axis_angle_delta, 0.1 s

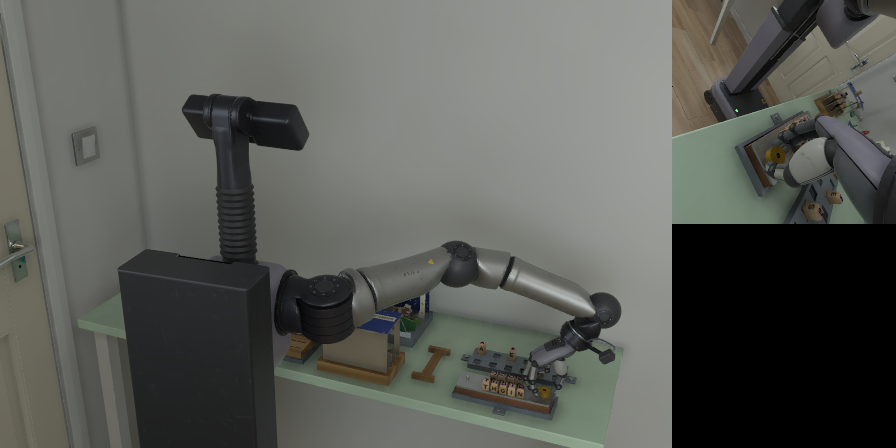R 300 -537 43, 0 -1 -100, -24 97 -1, 19, tips 12 23 104, 20 54 106, 5 55 105, -8 34 50. Base. Camera -1073 -601 917, 87 32 -36, 34 -94 -1

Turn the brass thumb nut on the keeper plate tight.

position: 0.1 0.1 0.1; rotation: 0.01 0.00 -1.00 36.0; gripper: 0.4; thumb: 0.2 1.1 -0.3; index: -0.1 -0.6 -0.2; middle: 0.0 -0.4 -0.1; ring: 0.0 0.0 -0.1
base: 0.0 0.0 0.0
